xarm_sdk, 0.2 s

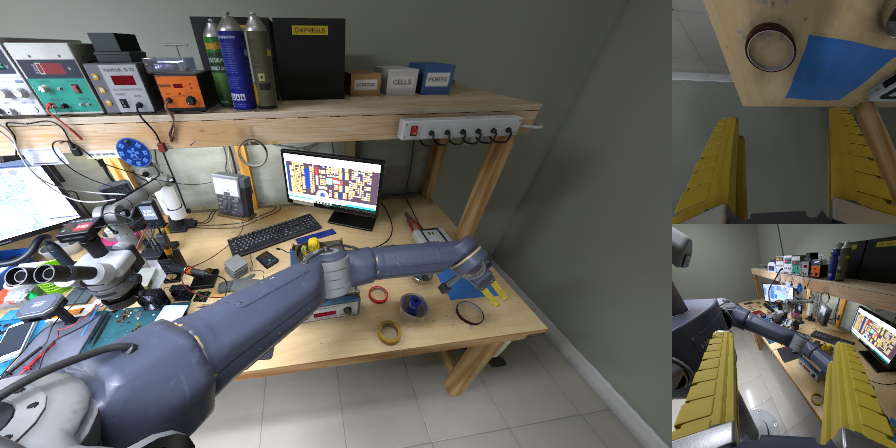R 347 -231 640, 3 99 -13, 99 -5 -14, 110. L 717 -239 141, 43 -48 -77, 75 66 1, 102. Camera 102 29 740, 76 27 -59, 34 -94 0
right.set_servo_cartesian([347.1, -230.8, 640.3, -133.3, -78.9, 41.1])
right.set_gripper_position(849)
left.set_servo_cartesian([717.3, -239.4, 141.3, 179.6, 39.9, 131.2])
left.set_gripper_position(788)

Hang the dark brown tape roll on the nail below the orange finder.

right.set_servo_cartesian([347.1, -230.9, 640.3, -133.1, -78.9, 40.9])
left.set_servo_cartesian([717.1, -256.4, 92.3, 180.3, 38.6, 132.6])
left.set_gripper_position(787)
